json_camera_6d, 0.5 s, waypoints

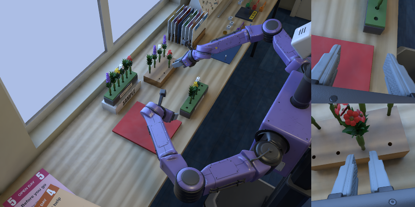R 115 -222 1679, -61 18 77, 51 -65 56, 22. L 59 43 1384, 35 2 94, 86 39 -33, 68. Base. Camera 1225, 1 -65 -76
{"right": {"position": [0.115, -0.222, 1.679], "rotation": [-0.604, -0.736, -0.305, 0.509, -0.651, 0.563], "gripper": 0.022}, "left": {"position": [0.059, 0.043, 1.384], "rotation": [0.373, -0.920, -0.125, 0.859, 0.393, -0.329], "gripper": 0.068}, "base": [0.000, 0.000, 0.000]}

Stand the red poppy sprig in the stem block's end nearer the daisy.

{"right": {"position": [0.080, -0.224, 1.709], "rotation": [-0.604, -0.736, -0.305, 0.509, -0.651, 0.563], "gripper": 0.022}, "left": {"position": [0.059, 0.043, 1.384], "rotation": [0.373, -0.919, -0.124, 0.859, 0.393, -0.328], "gripper": 0.068}, "base": [0.000, 0.000, 0.000]}
